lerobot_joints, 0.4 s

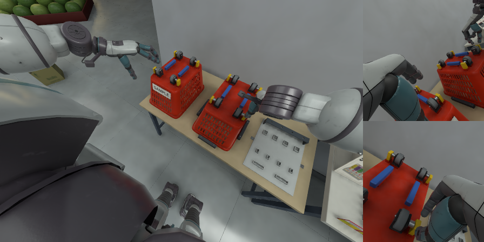R joints 98 48 -107 132 38 -83 104, 553 -111 314, 3 2 -100, 98 -19 3, 11, tips 21 36 153, 23 81 155, 9 54 93. L joints 84 105 -89 123 141 -25 -63, 481 430 417, 31 -29 -91, -68 60 -42, 119, tips 21 14 152, 30 -130 154, 6 -130 154. Torso joints 553. Base. Camera 108 31 809, 43 23 -87, 47 -88 0
{"right_j1.pos": 98.3, "right_j2.pos": 47.6, "right_j3.pos": -106.6, "right_j4.pos": 132.1, "right_j5.pos": 37.5, "right_j6.pos": -83.4, "right_j7.pos": 104.1, "right_grip.pos": 10, "right_thumb_x.pos": 21.3, "right_thumb_y.pos": 35.6, "right_thumb_z.pos": 153.1, "right_index_x.pos": 23.0, "right_index_y.pos": 80.6, "right_index_z.pos": 155.0, "right_middle_x.pos": 8.6, "right_middle_y.pos": 54.3, "right_middle_z.pos": 93.2, "left_j1.pos": 83.8, "left_j2.pos": 104.9, "left_j3.pos": -88.8, "left_j4.pos": 123.0, "left_j5.pos": 140.6, "left_j6.pos": -25.2, "left_j7.pos": -63.2, "left_grip.pos": 100, "left_thumb_x.pos": 21.3, "left_thumb_y.pos": 13.6, "left_thumb_z.pos": 151.9, "left_index_x.pos": 29.9, "left_index_y.pos": -129.6, "left_index_z.pos": 153.6, "left_middle_x.pos": 5.8, "left_middle_y.pos": -130.1, "left_middle_z.pos": 154.5, "t1.pos": 552.6, "forward.pos": 0.0, "left.pos": 0.0, "turn_left.pos": 0.0}

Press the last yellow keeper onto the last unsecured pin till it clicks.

{"right_j1.pos": 97.8, "right_j2.pos": 47.6, "right_j3.pos": -106.7, "right_j4.pos": 131.8, "right_j5.pos": 37.0, "right_j6.pos": -83.1, "right_j7.pos": 104.1, "right_grip.pos": 2, "right_thumb_x.pos": 21.3, "right_thumb_y.pos": 41.8, "right_thumb_z.pos": 153.1, "right_index_x.pos": 23.7, "right_index_y.pos": 72.3, "right_index_z.pos": 155.0, "right_middle_x.pos": 8.5, "right_middle_y.pos": 53.9, "right_middle_z.pos": 93.2, "left_j1.pos": 83.7, "left_j2.pos": 104.9, "left_j3.pos": -88.8, "left_j4.pos": 123.1, "left_j5.pos": 140.6, "left_j6.pos": -25.2, "left_j7.pos": -63.2, "left_grip.pos": 100, "left_thumb_x.pos": 21.3, "left_thumb_y.pos": 13.5, "left_thumb_z.pos": 151.9, "left_index_x.pos": 29.9, "left_index_y.pos": -129.6, "left_index_z.pos": 153.6, "left_middle_x.pos": 5.7, "left_middle_y.pos": -130.1, "left_middle_z.pos": 154.5, "t1.pos": 552.6, "forward.pos": 0.0, "left.pos": 0.0, "turn_left.pos": 0.0}
